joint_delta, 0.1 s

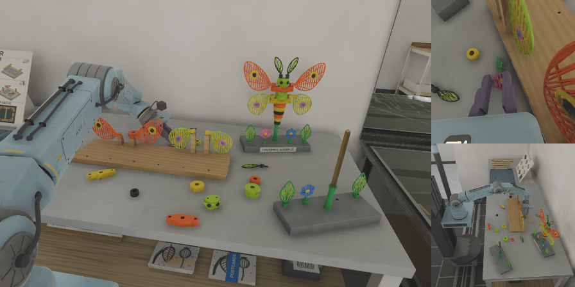R joints -7 70 7 49 -88 108 -87, 716 -34 39, -16 -77 -61, -98 21 -1, 20. Torso joints 491. Base. Camera -126 -317 464, 88 13 -45, 16 -99 4

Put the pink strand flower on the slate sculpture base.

R511503504512504483514500 B500500500
